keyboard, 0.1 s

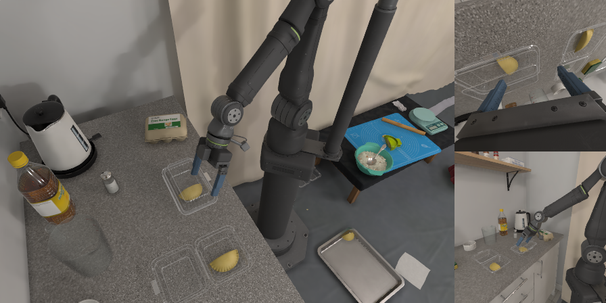R -72 722 520, -31 84 -45, 56 -22 -80, 108. Camera 818, 0 75 66, 100 1 0

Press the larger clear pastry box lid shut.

> a1 r10 s3 z2
